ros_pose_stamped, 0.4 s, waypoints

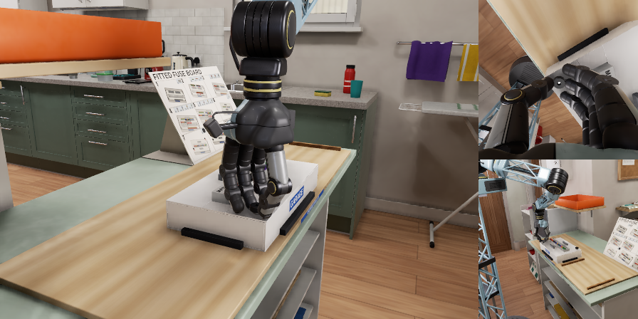R 506 -47 95, 0 -1 -100, 47 -88 0, 19, tips 0 -20 176, 30 15 177, 0 22 178, -30 15 176. Camera 584 564 352, -7 -96 -29, -100 7 2
pose: {position: {x: 0.5062, y: -0.0472, z: 0.0949}, orientation: {x: 0.971, y: 0.240, z: -0.001, w: 0.003}}
gripper: {position: 0.0186}
thumb: {thumb_x: 0.0000, thumb_y: -0.0201, thumb_z: 0.1757}
index: {index_x: 0.0303, index_y: 0.0155, index_z: 0.1766}
middle: {middle_x: 0.0000, middle_y: 0.0218, middle_z: 0.1784}
ring: {ring_x: -0.0303, ring_y: 0.0154, ring_z: 0.1765}

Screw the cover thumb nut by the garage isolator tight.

pose: {position: {x: 0.5068, y: -0.0484, z: 0.0934}, orientation: {x: 1.000, y: -0.010, z: 0.000, w: 0.003}}
gripper: {position: 0.0037}
thumb: {thumb_x: 0.0000, thumb_y: -0.0130, thumb_z: 0.1735}
index: {index_x: 0.0303, index_y: 0.0145, index_z: 0.1766}
middle: {middle_x: 0.0000, middle_y: 0.0139, middle_z: 0.1765}
ring: {ring_x: -0.0303, ring_y: 0.0144, ring_z: 0.1765}
